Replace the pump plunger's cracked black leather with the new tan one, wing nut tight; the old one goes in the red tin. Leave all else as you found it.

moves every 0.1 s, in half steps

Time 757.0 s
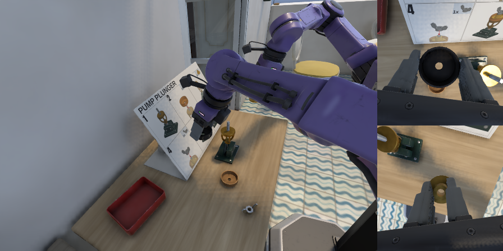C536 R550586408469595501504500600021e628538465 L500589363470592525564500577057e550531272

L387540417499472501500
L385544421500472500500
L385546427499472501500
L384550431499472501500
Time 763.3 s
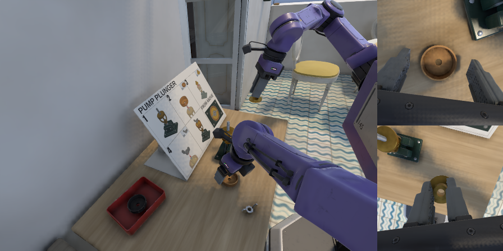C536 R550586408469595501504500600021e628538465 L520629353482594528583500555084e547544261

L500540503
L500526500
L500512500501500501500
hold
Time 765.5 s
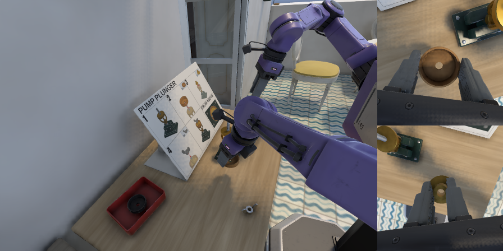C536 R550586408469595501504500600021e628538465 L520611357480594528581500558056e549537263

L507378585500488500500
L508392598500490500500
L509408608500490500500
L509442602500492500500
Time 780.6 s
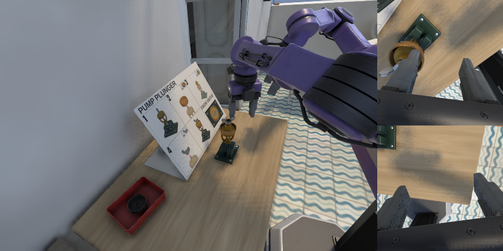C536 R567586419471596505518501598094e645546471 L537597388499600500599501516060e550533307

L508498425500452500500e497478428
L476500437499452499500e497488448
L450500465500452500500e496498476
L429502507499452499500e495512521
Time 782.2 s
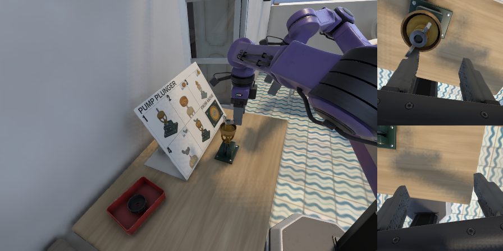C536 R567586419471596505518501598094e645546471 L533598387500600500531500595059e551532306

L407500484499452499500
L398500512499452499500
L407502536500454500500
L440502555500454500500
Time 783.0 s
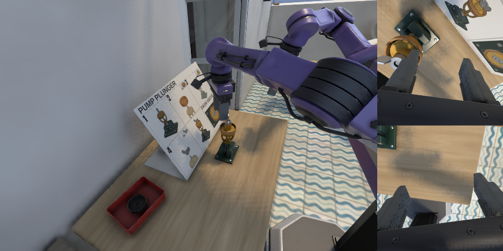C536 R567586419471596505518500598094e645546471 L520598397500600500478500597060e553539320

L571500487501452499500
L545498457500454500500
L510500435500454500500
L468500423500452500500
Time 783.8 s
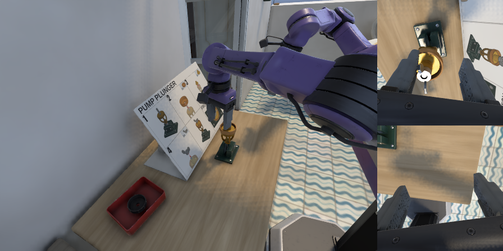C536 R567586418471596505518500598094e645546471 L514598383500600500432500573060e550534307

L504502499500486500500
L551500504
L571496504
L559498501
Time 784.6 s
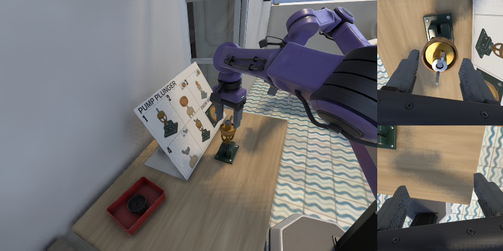C536 R567586419471596505518500598094e645546471 L523598383500600500429500571060e551531305

hold
hold
L500500500500500500460
L500500500500500500460
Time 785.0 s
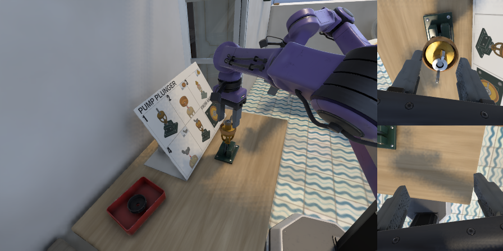C536 R567586419471596505518500598094e645546471 L524598383500600500429500571036e551531305

L500500500500500500460
L500500500500500500479
L500500500500504500500
L500500500500520500500
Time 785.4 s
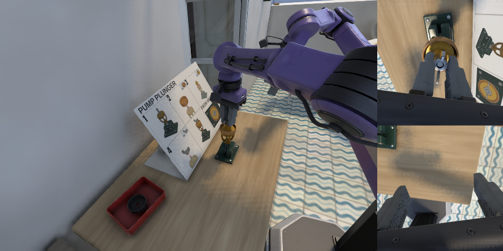C536 R567586418471596505518500598094e645546471 L524598383500600500430500571020e551531305

L500502500500540500500
L500502500500564500500
L500502500500580500500
L500502500500592500500
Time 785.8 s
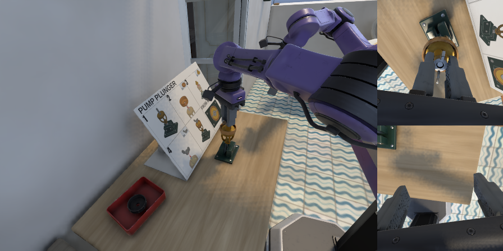C536 R567586419471596505518500598094e645546471 L524598383500600500459500591020e551532305

L500502500500596500500
L500502500500596500500
L500502500500596500500
L500500500500596500500e497502497
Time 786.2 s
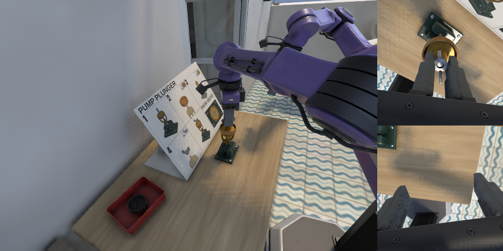C536 R567586419471596505518500598094e645546471 L524598383500600499512501599019e550533304

L500500500500594500500
L500500500501586501500
L500500500500580500500
L500500500500566500500
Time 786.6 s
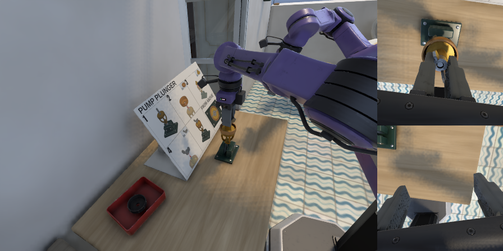C536 R567586419471596505518500598094e645546471 L524598383500600500556500583019e549534304

L500500500500552500500
L500500500500534500500
hold
hold
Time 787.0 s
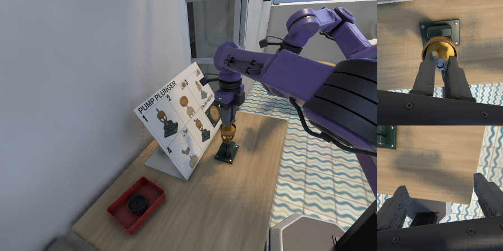C536 R567586419471596505518500598094e645546471 L524598383500600500568500573019e549534304

hold
hold
L500500500500506500540
hold
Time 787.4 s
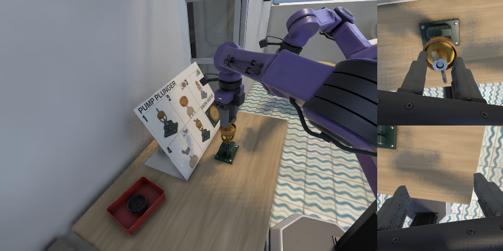C536 R567586419471596505518500598094e645546471 L524598383500600500570500572052e549534304

hold
hold
L500490500
L500472500
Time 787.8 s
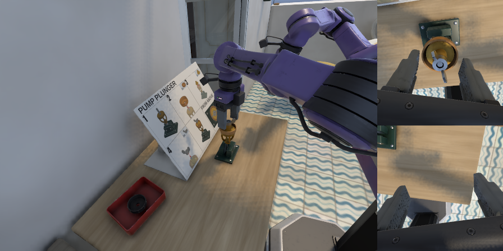C536 R567586419471596505518500598094e645546471 L524598383500600500570500571059e549534304

L501450496503502503535
L507432487506502506500
L516422471514504512500
L529418450524506522500
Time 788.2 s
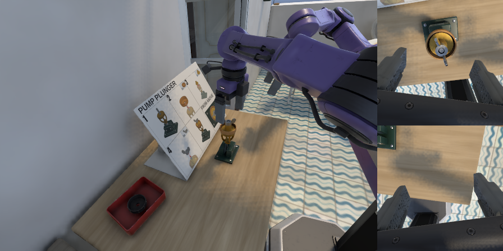C536 R567586419471596505518501598094e645546471 L525587381496600504571500570094e551530300

L538422433529508527500e530454361
L544428422531510532500
L544438427526508527500
L536452443519506520500
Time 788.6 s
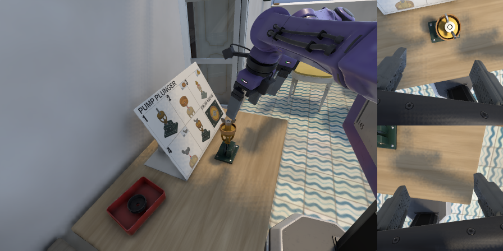C536 R567586418471596505518500598094e645546471 L532575369479595522575501566094e556523277

L525468462511502512500
L512484480
hold
hold
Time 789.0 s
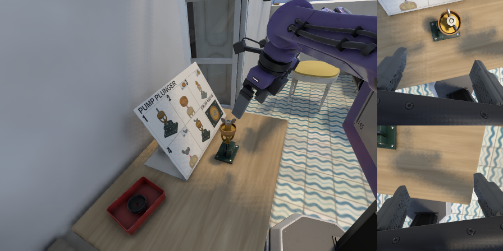C536 R567586419471596505518500598094e645546471 L534572365476594525575501566094e559523269

hold
hold
hold
hold
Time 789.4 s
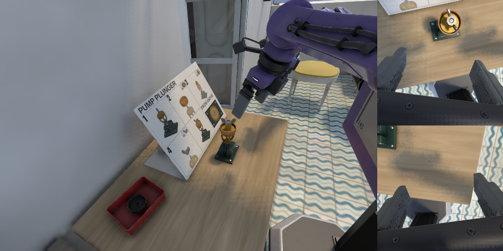C536 R567586419471596505518500598094e645546471 L534572365476594525575501566094e559523269

hold
hold
hold
hold
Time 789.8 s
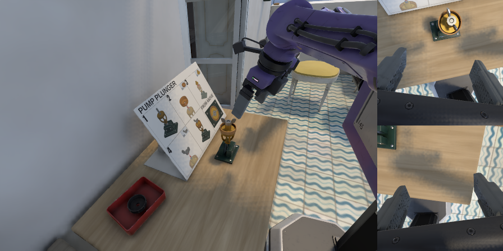C536 R567586419471596505518500598094e645546471 L534573365476594525575501566094e559523269

done
